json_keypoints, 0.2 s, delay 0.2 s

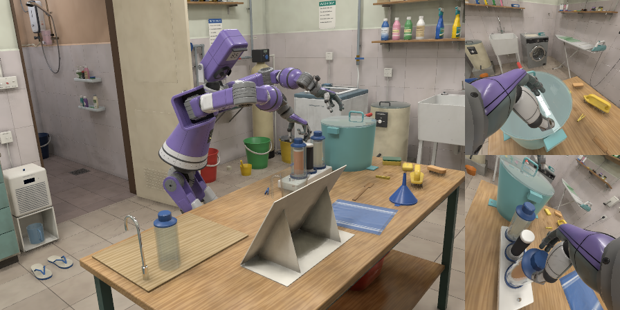R 493 -9 231, 0 -2 -100, 87 49 -1, 56, tips 14 11 124, 24 82 125, 6 82 125, -10 40 66. L 655 263 329, 45 -35 -82, -61 -80 0, 63, tips 15 -8 124, 24 -86 125, 6 -86 125, -10 -40 66. Base. Camera 756 -1975 742, -28 92 -28, 96 28 -5
{"right": {"points": [492.6, -7.6, 351.1, 459.4, -27.9, 231.4, 525.9, 9.1, 230.9], "thumb": [14.4, 11.3, 124.0], "index": [24.1, 82.4, 125.3], "middle": [6.4, 82.4, 125.4], "ring": [-10.0, 40.4, 65.6]}, "left": {"points": [600.5, 304.8, 427.0, 629.8, 229.7, 328.9, 680.3, 296.2, 328.6], "thumb": [15.1, -7.5, 124.3], "index": [23.7, -86.1, 125.3], "middle": [6.4, -85.9, 124.9], "ring": [-9.9, -39.9, 66.2]}, "base": [0.0, 0.0, 0.000]}

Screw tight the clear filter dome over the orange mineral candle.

{"right": {"points": [493.5, -9.2, 351.5, 478.0, -43.9, 231.5, 509.7, 25.1, 231.5], "thumb": [14.7, 10.8, 124.2], "index": [24.1, 82.7, 125.0], "middle": [6.4, 82.6, 125.4], "ring": [-9.9, 40.2, 65.5]}, "left": {"points": [600.6, 304.9, 428.0, 629.7, 229.7, 329.8, 680.5, 296.4, 329.6], "thumb": [15.1, -7.3, 124.3], "index": [23.7, -85.9, 125.3], "middle": [6.4, -85.4, 124.9], "ring": [-9.9, -40.0, 65.9]}, "base": [0.1, 0.0, 0.000]}
